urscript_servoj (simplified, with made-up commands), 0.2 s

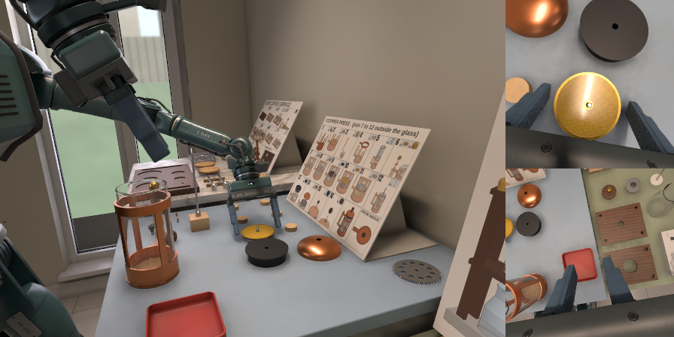R joints 133 82 -114 140 -93 84 58, 362 -289 308, 44 0 -90, 1 -100 0, 34. L joints 70 17 -94 50 -68 55 -69, 577 52 26, 0 -52 -86, -100 0 0, 98. Torso joints 436. Base. Camera 367 -678 367, 26 93 -24, 96 -29 -6
right: servoj([2.3268, 1.4273, -1.9813, 2.4490, -1.6247, 1.4659, 1.0073])
right: rq_move(175)
left: servoj([1.2256, 0.3052, -1.6406, 0.8744, -1.1830, 0.9684, -1.2124])
left: rq_move(28)
set_torso([0.436])
set_base([0.000, 0.000, 0.0000])

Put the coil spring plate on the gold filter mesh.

left: servoj([1.2294, 0.3084, -1.6412, 0.8815, -1.1839, 0.9694, -1.2069])
set_base([0.000, 0.000, -0.0001])
